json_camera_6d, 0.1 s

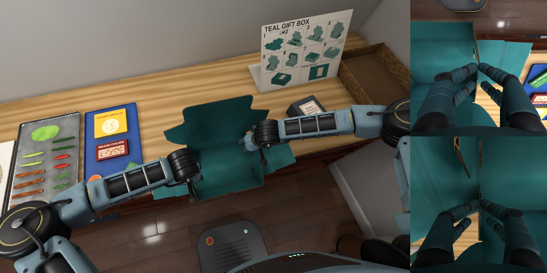R 183 38 806, -3 23 97, -97 21 -8, 0, tips 19 -5 130, 19 8 130, -19 22 131, -19 -21 131. L -56 141 695, -1 32 95, -98 21 -8, 0, tips 19 6 131, 19 -9 131, -19 -12 131, -19 12 131. Base. Camera 1681, -2 -42 -91
{"right": {"position": [0.183, 0.038, 0.806], "rotation": [0.223, 0.951, -0.216, -0.975, 0.211, -0.076], "gripper": 0.000, "thumb": [0.019, -0.005, 0.130], "index": [0.019, 0.008, 0.130], "middle": [-0.019, 0.022, 0.131], "ring": [-0.019, -0.021, 0.131]}, "left": {"position": [-0.056, 0.141, 0.695], "rotation": [0.222, 0.924, -0.313, -0.975, 0.209, -0.076], "gripper": 0.000, "thumb": [0.019, 0.006, 0.131], "index": [0.019, -0.009, 0.131], "middle": [-0.019, -0.012, 0.131], "ring": [-0.019, 0.012, 0.131]}, "base": [0.000, 0.000, 0.000]}

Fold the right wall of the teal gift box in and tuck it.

{"right": {"position": [0.183, 0.039, 0.808], "rotation": [0.222, 0.951, -0.217, -0.975, 0.211, -0.076], "gripper": 0.000, "thumb": [0.019, 0.005, 0.125], "index": [0.019, -0.006, 0.123], "middle": [-0.019, 0.022, 0.131], "ring": [-0.019, -0.022, 0.131]}, "left": {"position": [-0.056, 0.141, 0.696], "rotation": [0.222, 0.923, -0.313, -0.975, 0.209, -0.076], "gripper": 0.000, "thumb": [0.019, 0.005, 0.131], "index": [0.019, -0.005, 0.131], "middle": [-0.019, -0.006, 0.131], "ring": [-0.019, 0.007, 0.131]}, "base": [0.000, 0.000, 0.000]}
